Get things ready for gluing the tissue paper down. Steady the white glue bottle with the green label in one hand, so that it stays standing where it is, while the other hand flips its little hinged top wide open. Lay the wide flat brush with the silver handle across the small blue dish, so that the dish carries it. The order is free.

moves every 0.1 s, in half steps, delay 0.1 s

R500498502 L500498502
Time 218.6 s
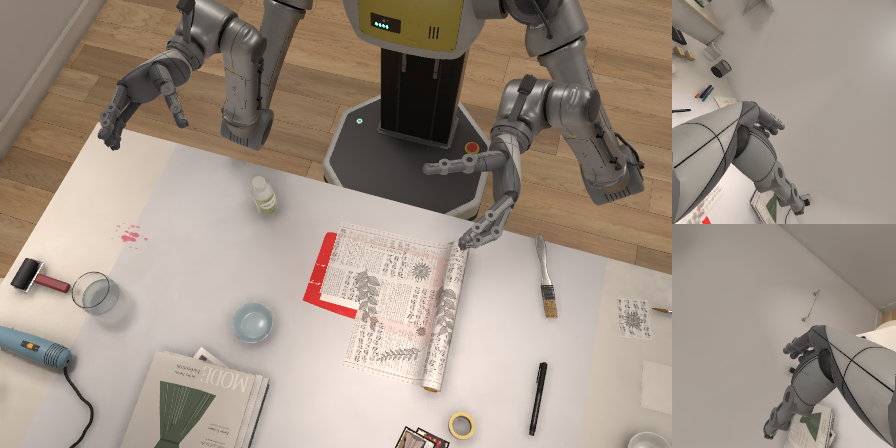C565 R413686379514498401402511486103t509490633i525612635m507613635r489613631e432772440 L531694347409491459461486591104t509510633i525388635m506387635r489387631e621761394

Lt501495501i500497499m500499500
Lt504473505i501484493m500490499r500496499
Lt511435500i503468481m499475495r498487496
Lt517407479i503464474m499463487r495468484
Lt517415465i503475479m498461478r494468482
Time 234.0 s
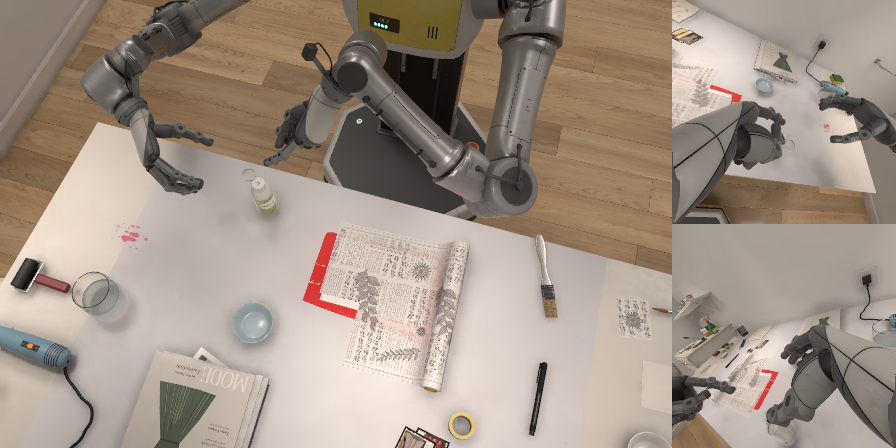C565 R419735393587547486484500401079t511504634i525599636m507599635r488599631e387757500 L456733409424556532507458591000t527415602i531382631m506457570r489460563e559732373

R478476513500534500500
R477476511500534500500
R483480510500528500500
R489484508498522500500
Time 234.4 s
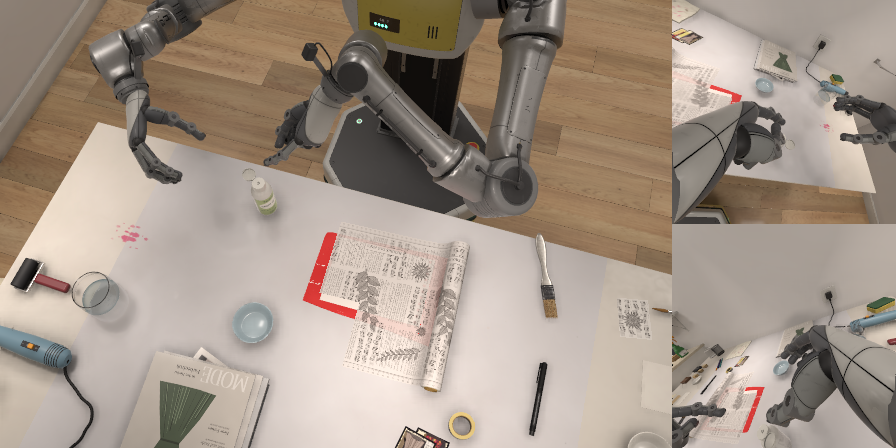C565 R414730395581548465460501408079t511504634i525599636m507599635r488599631e386756509 L456733409424556532507458591000t527415602i531382631m506457570r489460563e559732373

R495490505498512500500
hold
R502498502
R502498502500500500500
hold
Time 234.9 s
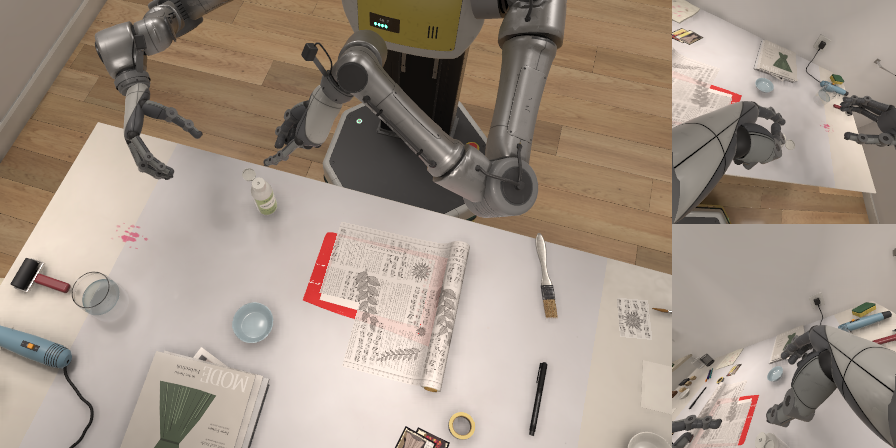C565 R412729395578547459453500412079t511504634i525599636m507599635r488599631e386756512 L456733409424556532507458591000t527415602i531382631m506457570r489460563e559732373

hold
Lt499502503i499500500m500500499
Lt495518519i495501502m500499501r500500501
Lt490543532i491504503m501500502r500499503
Lt485573530i489506503m501498505r500499505
Lt487569515i492506502m501496508r500498506
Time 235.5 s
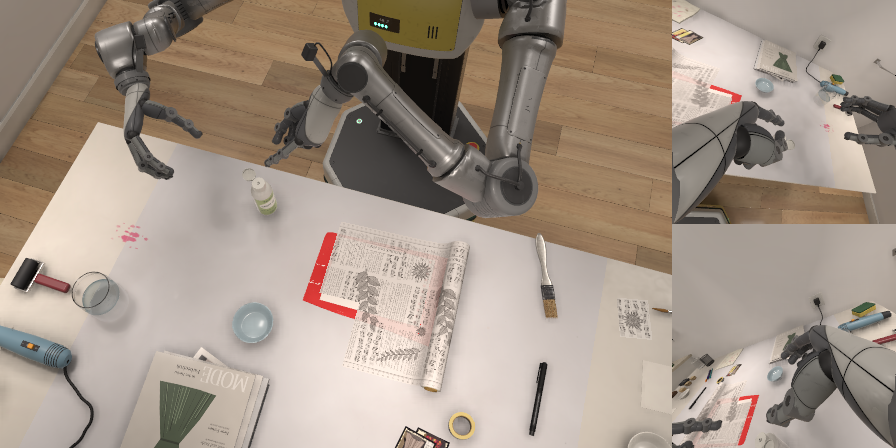C565 R412729395578547459453500412079t511504634i525599636m507599635r488599631e386756512 L456733409424556532507458591006t520442628i524383633m506456572r489459565e559732373

Lt492550501i495503501m500497507
Lt496528495i497501500m500498505r500498503
hold
Lt499507498
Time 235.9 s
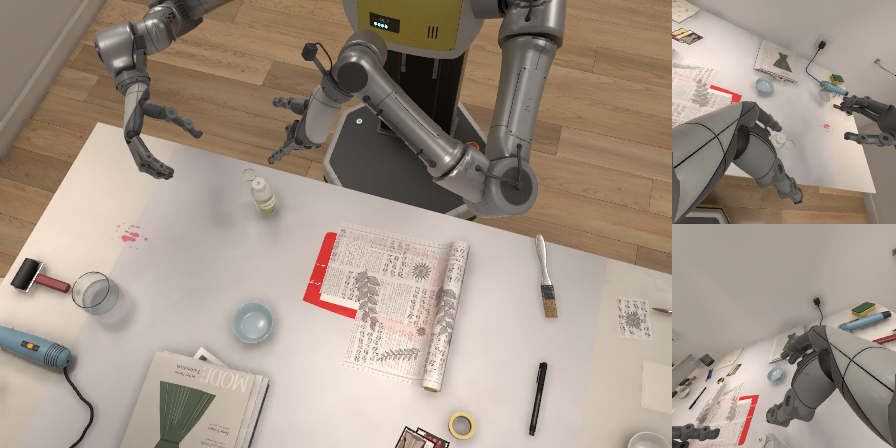C565 R412729395578547459453500412079t511504634i525599636m507599635r488599631e386756512 L456733409424556532507458591066t510503635i517388634m506453579r489457570e559732373

hold
hold
hold
L523492495499496494500t501496501i500505501
L546486485498492484500t501493501i500509501
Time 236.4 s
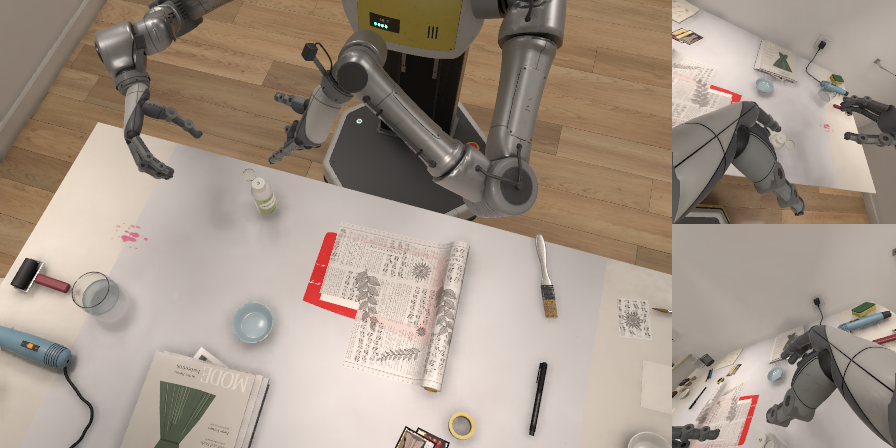C565 R412729395578547459453500412079t511504634i525599636m507599635r488599631e386756512 L456733409424556532507458591074t509510633i516388634m507453580r489456571e559732373

L570480478494488475500t502490501i500511501e529418474
L583480472494486469500t502490500i500510500e544374470
L593480469493484465500t502490500i500510499e557352474
L595484469493484463500t502490497i500510495e563350485
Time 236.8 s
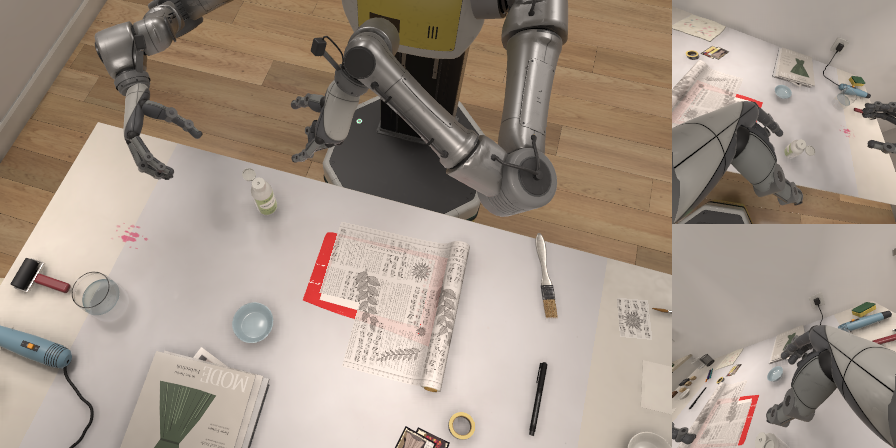C565 R412729395578547459453500412079t511504634i525599636m507599635r488599631e386756512 L468730404431568524494461592057t510500634i516400635m507453580r489456571e565717368

L596488466493484463500t502490494i500510492e563356499
L596490466493482463500t502490491i500510490e558364512
L598494466491482463500t502491491i500510493e556370523
L598496466489482463500t502490494i501510496e551376531
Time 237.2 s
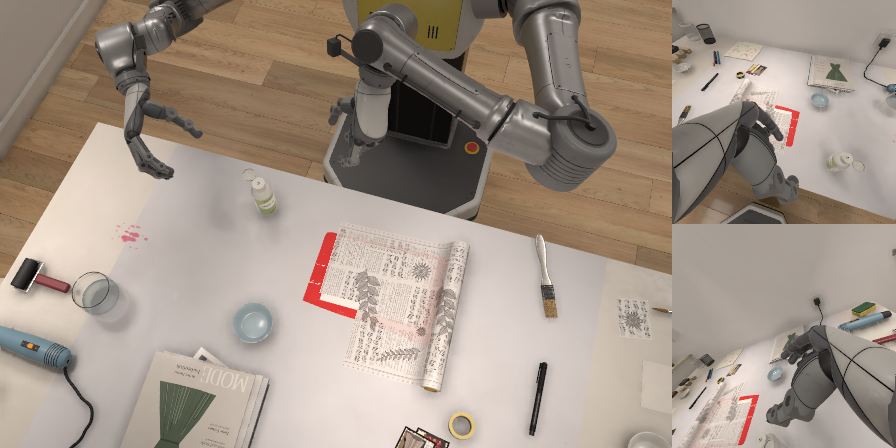C565 R412729395578547459453500412079t511504634i525599636m507599635r488599631e387757512 L488729397447584513474470592036t513486628i516414627m507453580r489456571e578688368

L600498466489482463500t502491497i501510499e547392534
L602500466487480465500i501505500e541412535
L604504465487480465500t501496500i501505500e536418539
L604508463485478468500t501497500i501504500e532428538
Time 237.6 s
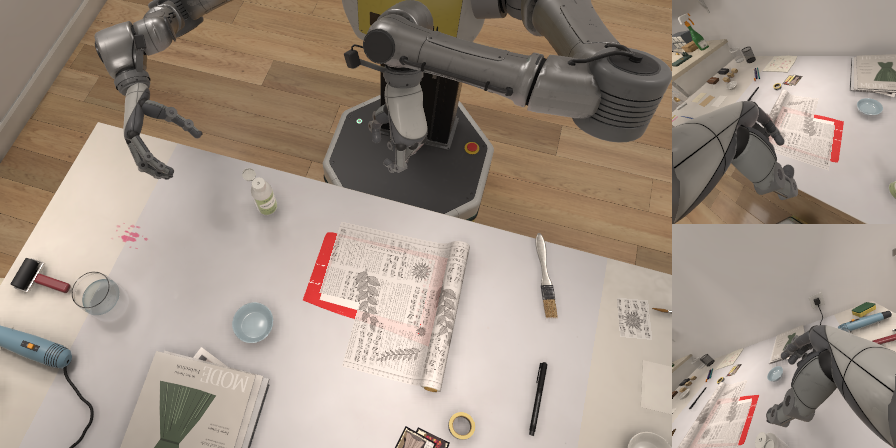C565 R412729395578547459453500412079t511504634i525599636m507599635r488599631e387756512 L509729390468595500456485589020t515476622i517426624m507453580r489456571e588666374

L604512463484478470500t501495500e525436537
L604516463482476472500i500502500e517442536
L604520463482474474500t500499499i500502499e510452531
L604524463483472478500t500495499i500506498m500500498r500500498e509466523
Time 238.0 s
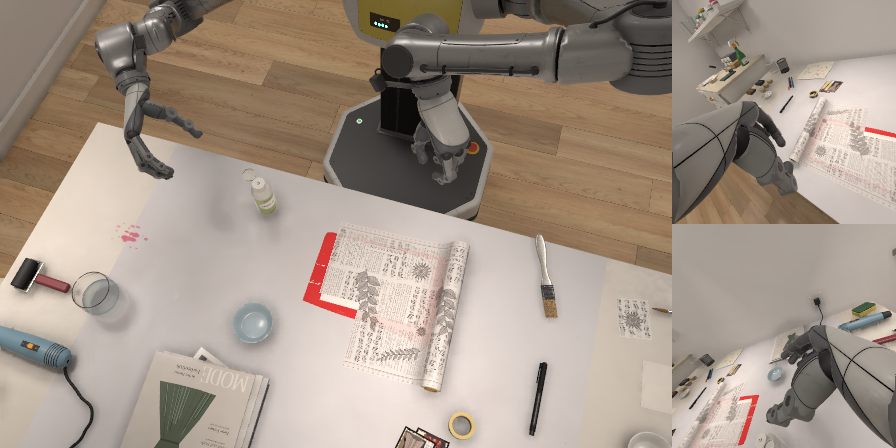C565 R412729395578547459453500412079t511504634i525599636m507599635r488599631e387756512 L531732382489598486442505581013t516471622i518430624m507453580r489456571e595652382

L602532464481472482500t500499500i500501500m500501500r501500500e504476516
L602538462482470486500t500496499i500503499m500500499r500500499e509498505
L600544462482468490500t500500501i500497501m500500501r500500501e519522489
L596550462483466496500e528540480
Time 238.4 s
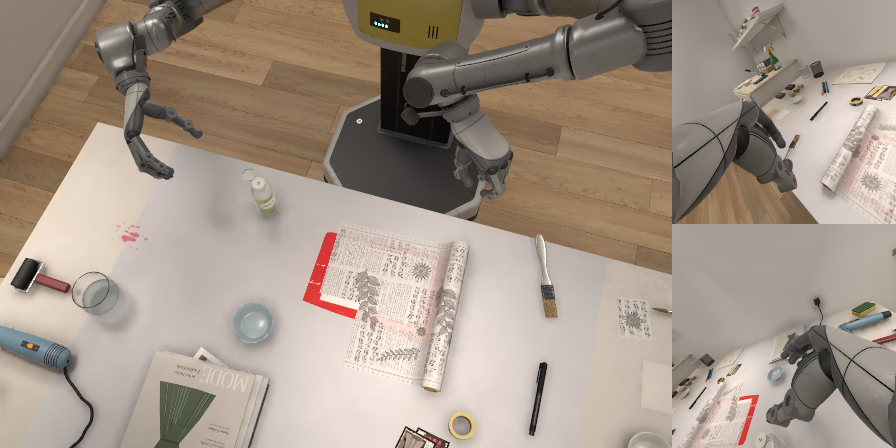C565 R412729395578547459453500412079t511504634i525599636m507599635r488599631e387757512 L552739374504596474429521567009t517468622i518432623m507453579r490456571e598647386

L590556465484464502500t500501501m500500501e533548479
L584560466487462508500e542552482
L574564469489462512500
L567566473492464515500
